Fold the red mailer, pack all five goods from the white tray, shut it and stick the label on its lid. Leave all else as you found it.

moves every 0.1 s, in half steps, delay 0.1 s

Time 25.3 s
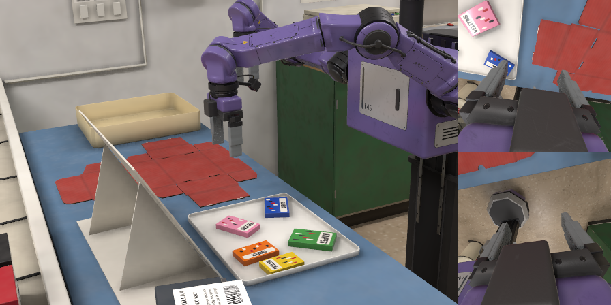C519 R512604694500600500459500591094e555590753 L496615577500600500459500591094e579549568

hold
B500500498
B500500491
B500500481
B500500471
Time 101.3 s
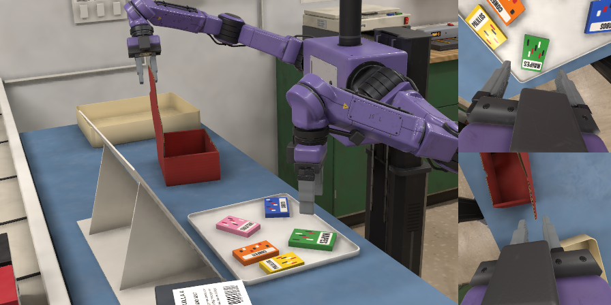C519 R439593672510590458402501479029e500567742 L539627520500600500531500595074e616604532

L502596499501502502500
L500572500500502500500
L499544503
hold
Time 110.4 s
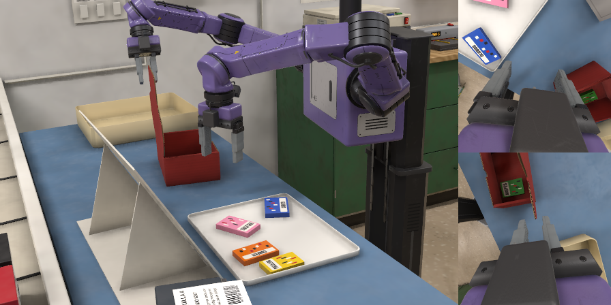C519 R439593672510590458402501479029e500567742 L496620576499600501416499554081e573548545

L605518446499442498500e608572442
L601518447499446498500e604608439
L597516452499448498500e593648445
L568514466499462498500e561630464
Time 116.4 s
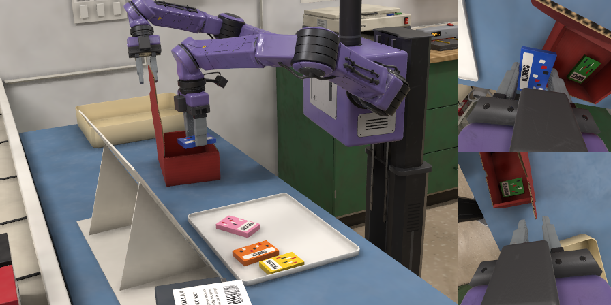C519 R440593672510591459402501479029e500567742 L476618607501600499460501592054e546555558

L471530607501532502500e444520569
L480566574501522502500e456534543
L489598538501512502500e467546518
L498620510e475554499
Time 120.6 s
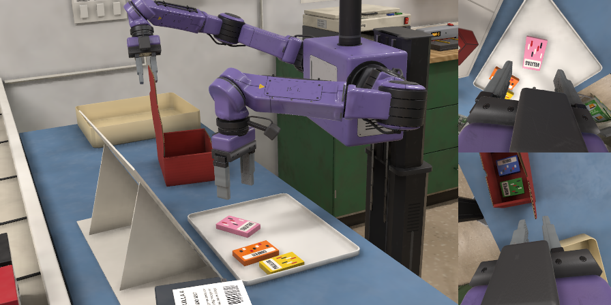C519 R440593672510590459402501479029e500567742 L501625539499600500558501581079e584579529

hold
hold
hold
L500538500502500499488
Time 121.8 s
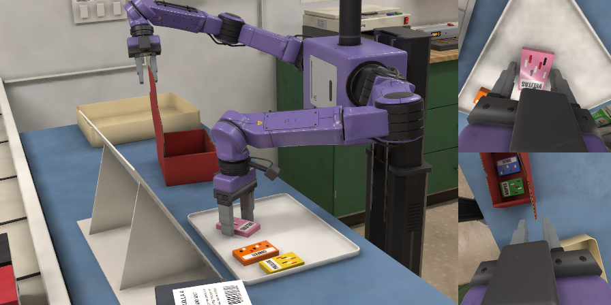C519 R439593672510590459402501479029e500567742 L501647539500600500559500581065e584584529

hold
L500498500500500500477
hold
hold
hold
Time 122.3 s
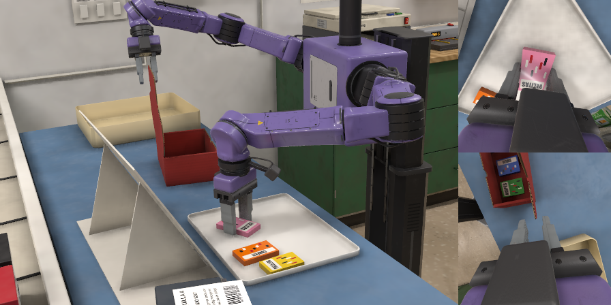C519 R440593672510590459402501479029e500567742 L501647539500600500559500581049e584585529

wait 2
L501494502500500500490
L501482502
L500464500
L500442500
L500444500
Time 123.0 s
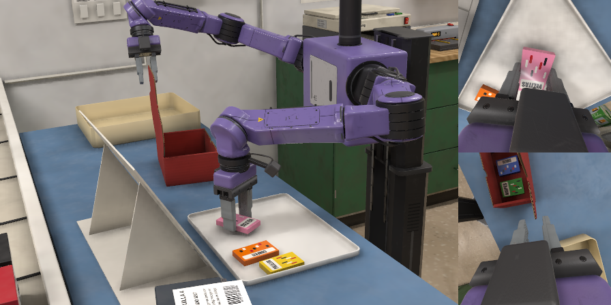C519 R439593672510590459402501479029e500567742 L501643539500600500559500581049e584584529

L500464500
hold
hold
hold
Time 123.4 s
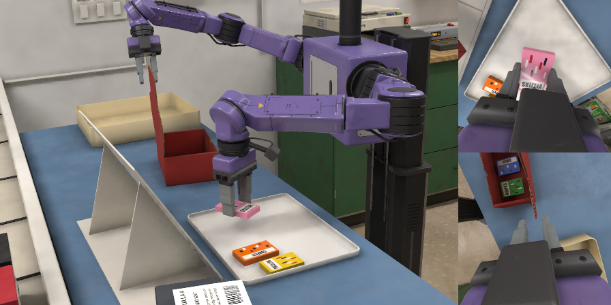C519 R440593672510590459402501479029e500567742 L501636539500600500559500581049e584582529

L488470530500492500500
L476438560500484500500
L464426583500478500500
L461438594500474500500
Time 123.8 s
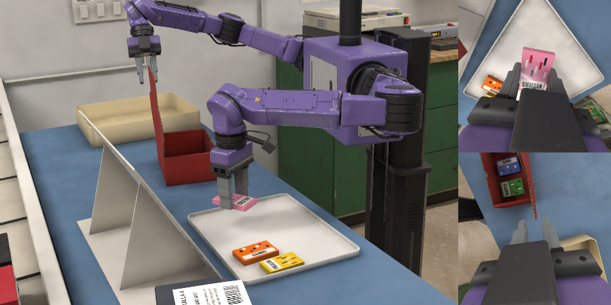C519 R440593672510591459402501479029e500567742 L499631543500600500555500584049e582579530

L458458602500470500500e437462526
L455472606500466500500e432468530
L456482607503466501500
L454482608501466502500
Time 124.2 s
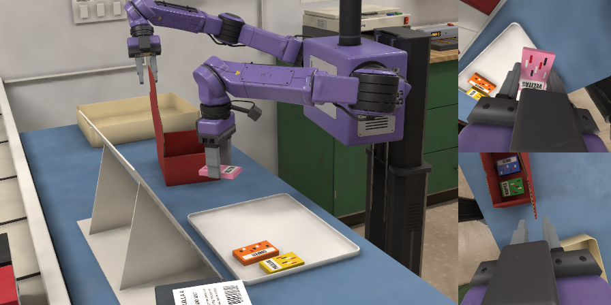C519 R440593672510591459402501479029e500567742 L491622562501600500538500593049e570572534

L458484611501468502500
L460488612500470500500e433464554
L466492614501474502500e436470557
L466496616501476502500e438476561
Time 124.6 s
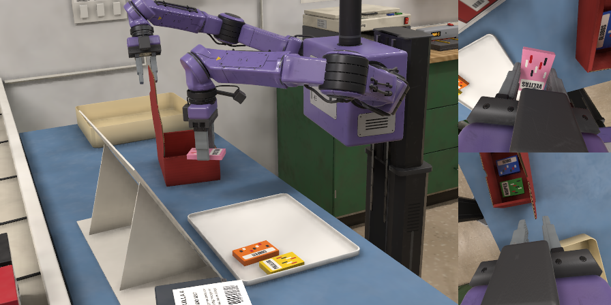C519 R440593672510591459402501479029e500567742 L483619583501600500517500599049e557564544

L468498615501478502500e441478566
L471498616503480501500e442480570
L471498616501480502500e445482575
L471498616501480502500e447486580
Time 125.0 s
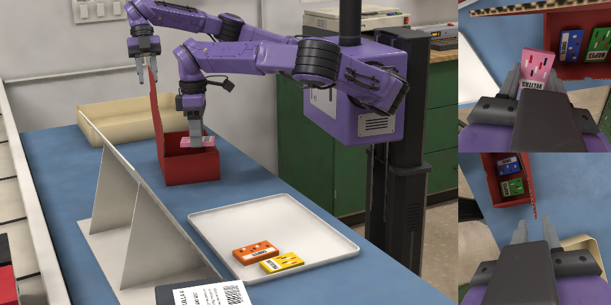C519 R439593672510591459402501479029e500567742 L477618605500600500502500600049e545559556

L471500616501480502500e451490588
L470500614503482501500e455494592
L470506614501482502500e459500595
L472518609501482502500e462510591
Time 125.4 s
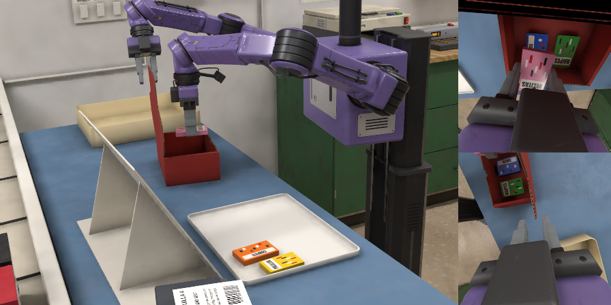C519 R440593672510591459402501479029e500567742 L472618625501600500490500599049e535557573

L479552581501486502500e467526566
L486586549501492502500e473540537
L493610519e477550511
L497612504
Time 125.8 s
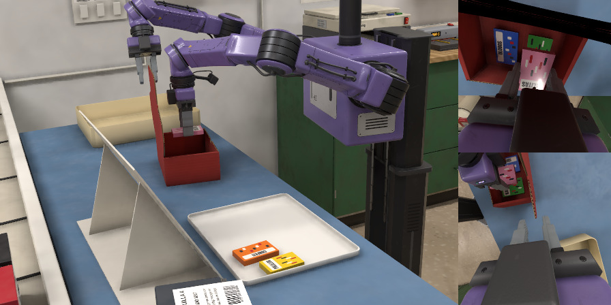C519 R440593673510590458402501479029e500567742 L467627644501600499479501598049e528561587

L499584498
L501550497
hold
L501506497500500500512
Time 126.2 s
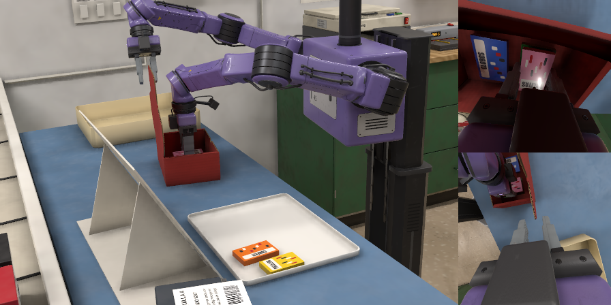C519 R439593672510591459402501479029e500567742 L467643645500600500479500598049e525568588

L499500498
hold
hold
hold
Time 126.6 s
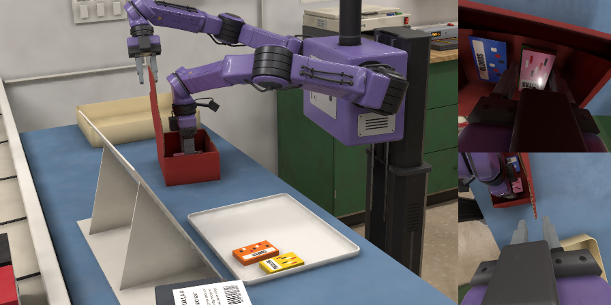C519 R439593672510590459402501479029e500567742 L467644645500600500479500598061e525568588

hold
L500454500
L501408497e515462495
L501378493e521452492
L507386481500498500504
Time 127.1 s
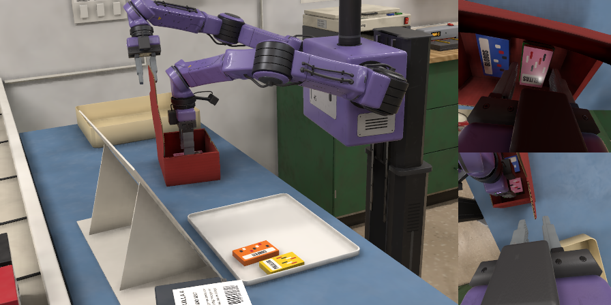C519 R439593672510590459402501479029e500567742 L467636644500600500479500598061e527565588

L515414448
L523448414500496500506e537468429
L528478387e542484407
L530494377501496497503e546494405
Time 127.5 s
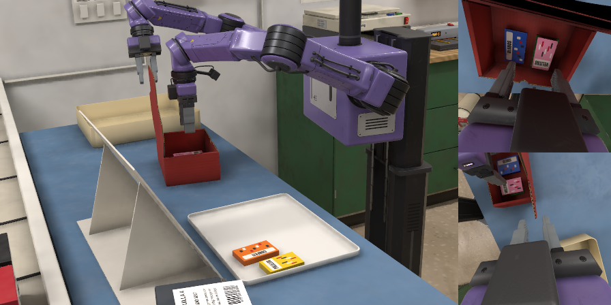C519 R440593673510590458402501479029e500567742 L469619636499600500477500597068e532556580

L530502377501494497500e549500408
L531502379499494498504e554504412
L532502381e557508420
L531502379499496498503e560512425
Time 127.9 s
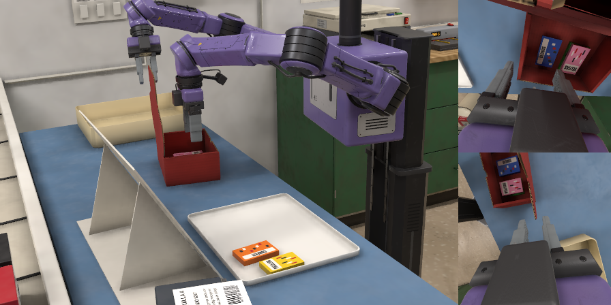C519 R439593672510590459402501479029e500567742 L475618613499600501474499597075e542556562

L533504378499494498500e561516429
L533504378499494498500e564518434
L535506379499494498500e565520440
L538508380499494498500e566524444
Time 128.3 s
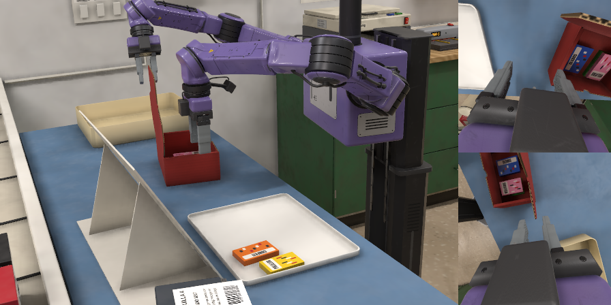C519 R439593672510590459402501479029e500567742 L481618591499600501471499596078e554559548

L541508381499492498500e568528448
L542510383499492498500e569530454
L543512382497492499500e567532459
L543512382497492499500e565534465
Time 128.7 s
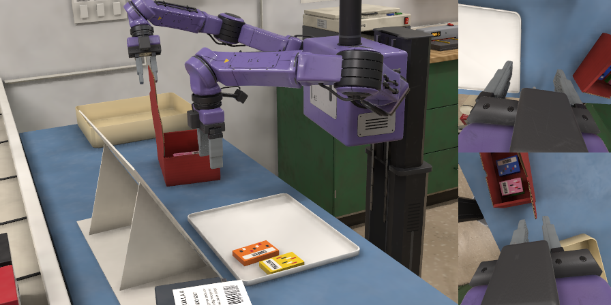C519 R440593672510590459402501479029e500567742 L488619568500600501467499594078e567564538

L543512382499490498500e562538468
L543514382499490498500
L543514382499492498500
L544514384497492499500
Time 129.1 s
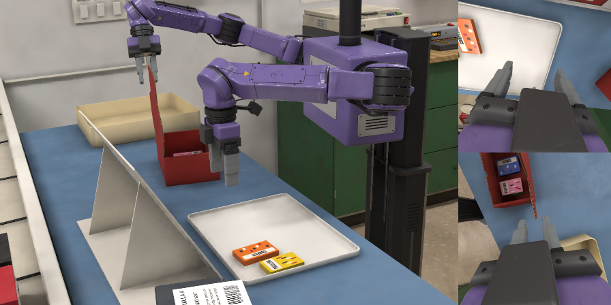C519 R440593672510590459402501479029e500567742 L496621546499600501461499592078e579571532

L544512384497492499500
L544512384500490500500
L543512382500490500500
L541510390499492498500
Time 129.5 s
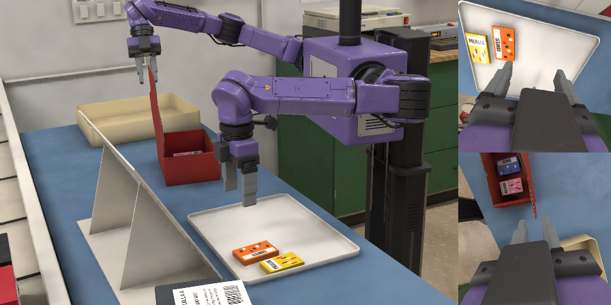C519 R440593672510590459402501479029e500567742 L504623524499600501457499590078e588576529

L527508427
L513504467497498499500
hold
hold
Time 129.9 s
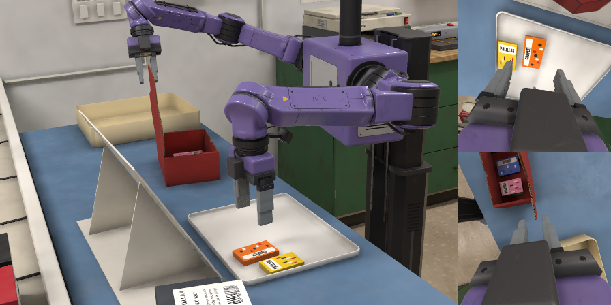C519 R440593672510591459402501479029e500567742 L509625509500600501453499588078e591578529

hold
hold
L499538498500500500483
L498574496500500500480
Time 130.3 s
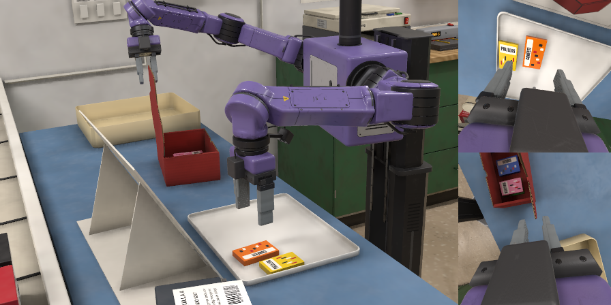C519 R440593672510590459402501479029e500567742 L510625509500600500453500588078e591578529

L500600496
L501596497
L500572500e501522497
L501544502
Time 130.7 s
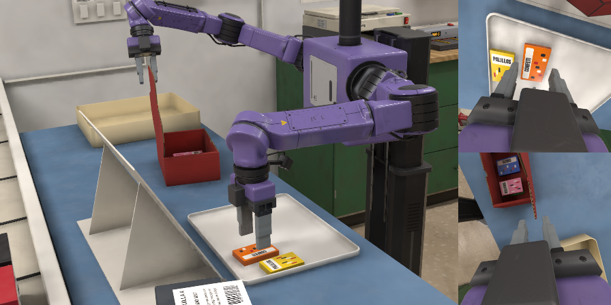C519 R439593672510591459402501479029e500567742 L509641508500600500453500588058e591581528

L501518502
hold
L500500500
hold
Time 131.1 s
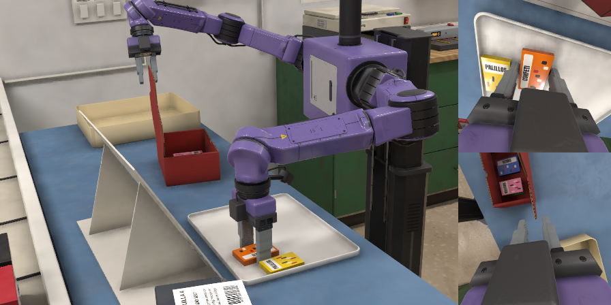C519 R440593672510590459402501479029e500567742 L509646508500600500453500588058e591583528

L500500500500500500484
hold
hold
hold
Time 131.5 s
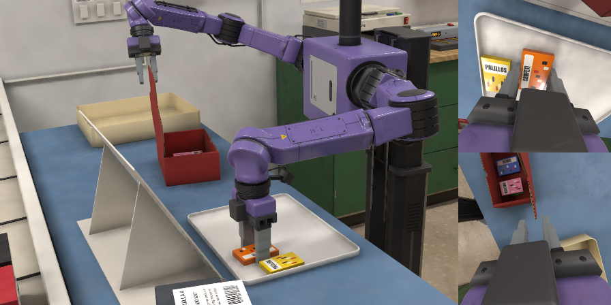C519 R440593672510590459402501479029e500567742 L509647508500600500453500588049e591583528

hold
L500500500500500500490
L500494500
L500482500
L500462500
L500442500
L500444500
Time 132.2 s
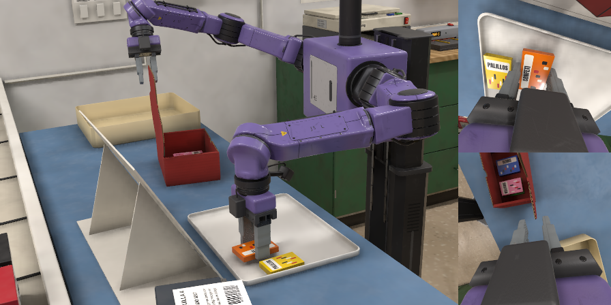C519 R439593672510590459402501479029e500567742 L509643508500600500453500588048e591583528

L500466500
L500488500
hold
hold
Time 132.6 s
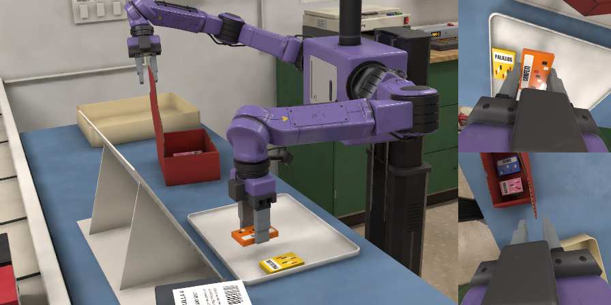C519 R440593672510590459402501479029e500567742 L509636508500600500453500588048e591581528

L488474539500502500500
L473450577500504500500
L463436604500508500500
L461442609500508500500
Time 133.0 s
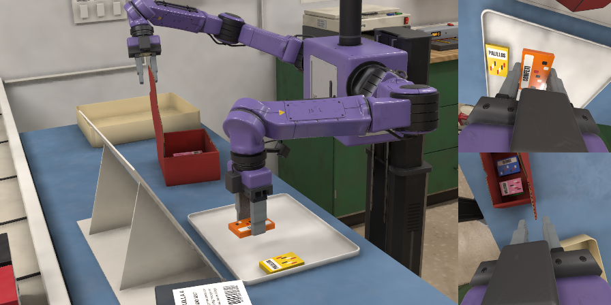C519 R440593672510591459402501479029e500567742 L507632515499600500454500589048e590580529

L458456613502510499500
L458472615502510499500
L457482618502510499500e446470517
L457486620500510500500
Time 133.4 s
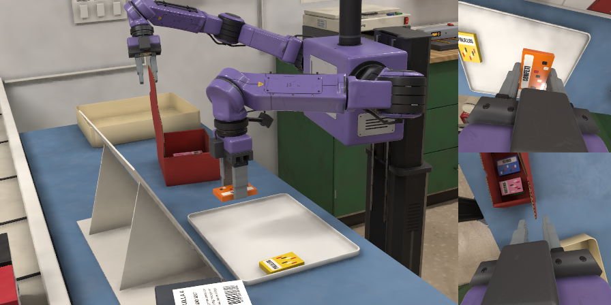C519 R440593672510591459402501479029e500567742 L499623536500600500460500592048e583572531

L457488623500510500500
L457488623501512502500
L457488623503512501500e433468536
L457490620503510501500e431472542
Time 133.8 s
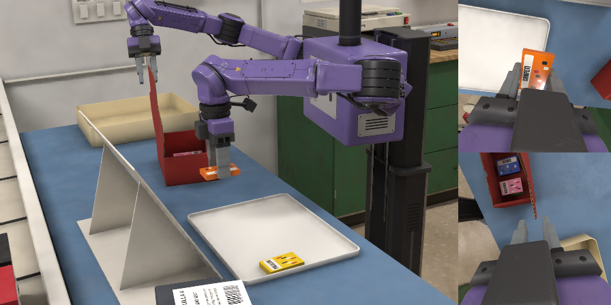C519 R440593672510591459402501479029e500567742 L491620559500600499466501594048e572566536

L457490620503510501500e429474547
L458492622501510502500e430474553
L462494625501508502500e431474560
L464496624501506502500e433480563
